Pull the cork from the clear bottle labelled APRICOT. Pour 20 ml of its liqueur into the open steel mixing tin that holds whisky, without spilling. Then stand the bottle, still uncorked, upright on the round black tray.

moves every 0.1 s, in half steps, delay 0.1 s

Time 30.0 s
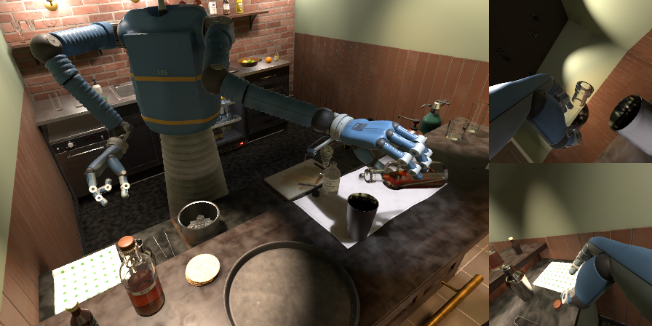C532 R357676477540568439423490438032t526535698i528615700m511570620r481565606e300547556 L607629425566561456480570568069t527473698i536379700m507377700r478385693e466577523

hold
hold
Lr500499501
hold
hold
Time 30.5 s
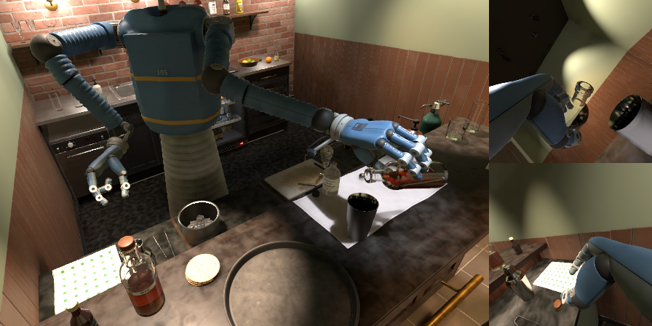C532 R358676477540568439423490438032t526535698i528615700m511570620r481565606e300547556 L607629425566561456480570568069t527473698i536379700m507377700r478387693e466577523

hold
hold
hold
hold
hold
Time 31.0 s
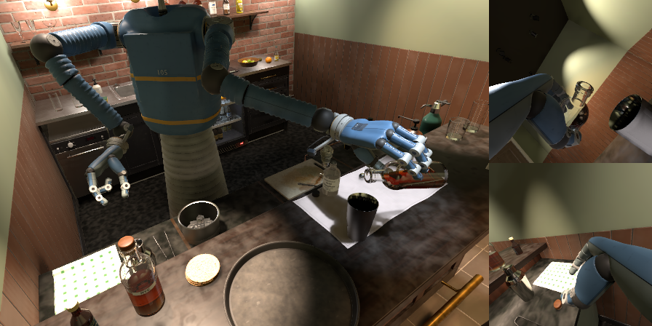C532 R358676477540568439423490438032t526535698i528615700m511570620r481565606e300547556 L607629425566561456480570568069t527473698i536379700m507377700r478386694e466577523

hold
L498492504500500496500
L500498504501500492500t500454488r500499500
L502506502501500488500
L504516502502500486500
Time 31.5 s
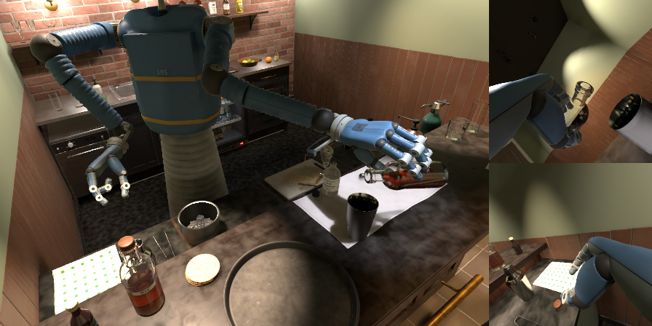C532 R358676477540568439423490438032t526535698i528615700m511570620r481565606e300547556 L607629425567560456481571568069t527473698i536379700m507377700r478385694e466578523

L504522500502500484500r500502500
L504524502502500484500
L502520502502500486500
L500512504501500488500i500527495r500498500
L498502504501502490500
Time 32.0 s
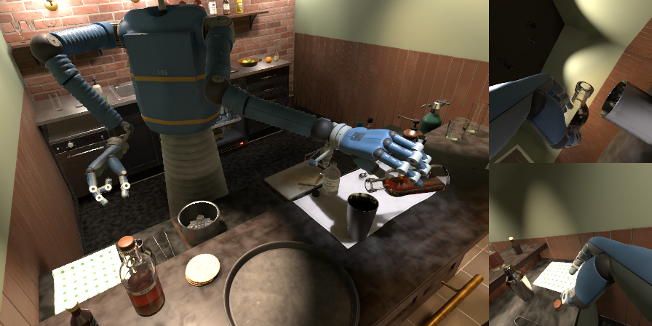C532 R358676477540568439423490438032t526535698i528615700m511570620r481565606e300547556 L609634425572555457486571569069t526473698i536379700m507377700r478386694e467589526

hold
Lr500504499
hold
hold
Lr500499500
